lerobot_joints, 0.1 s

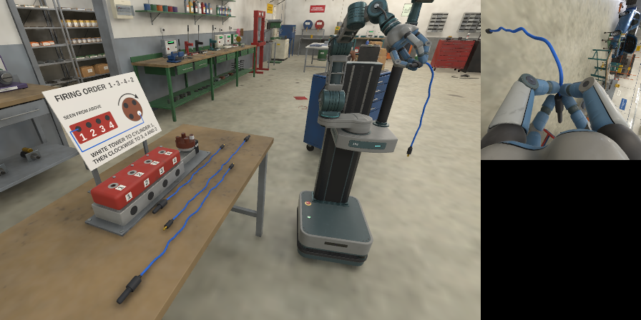R joints 80 -84 -16 81 -61 54 74, 401 63 501, 55 56 -62, 81 -20 55, 11, tips 0 -16 153, 8 0 153, 0 14 153, -24 0 157. Torso joints 573. Base. Camera 1441 -386 617, -86 -17 -49, -20 98 0
{"j1.pos": 79.6, "j2.pos": -84.4, "j3.pos": -15.9, "j4.pos": 81.3, "j5.pos": -60.9, "j6.pos": 54.0, "j7.pos": 73.7, "grip.pos": 7, "thumb_x.pos": 0.0, "thumb_y.pos": -15.6, "thumb_z.pos": 153.3, "index_x.pos": 8.4, "index_y.pos": 0.0, "index_z.pos": 153.1, "middle_x.pos": 0.0, "middle_y.pos": 14.3, "middle_z.pos": 152.9, "ring_x.pos": -24.5, "ring_y.pos": 0.0, "ring_z.pos": 157.4, "t1.pos": 573.0, "forward.pos": 0.0, "left.pos": 0.0, "turn_left.pos": 0.0}

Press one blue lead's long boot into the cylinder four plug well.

{"j1.pos": 79.8, "j2.pos": -84.3, "j3.pos": -15.8, "j4.pos": 81.1, "j5.pos": -61.2, "j6.pos": 53.9, "j7.pos": 73.9, "grip.pos": 0, "thumb_x.pos": 0.0, "thumb_y.pos": 4.3, "thumb_z.pos": 142.1, "index_x.pos": -17.0, "index_y.pos": 0.0, "index_z.pos": 131.7, "middle_x.pos": 0.0, "middle_y.pos": -15.5, "middle_z.pos": 131.9, "ring_x.pos": 15.6, "ring_y.pos": 0.0, "ring_z.pos": 129.4, "t1.pos": 573.0, "forward.pos": 14.8, "left.pos": -0.1, "turn_left.pos": -1.2}
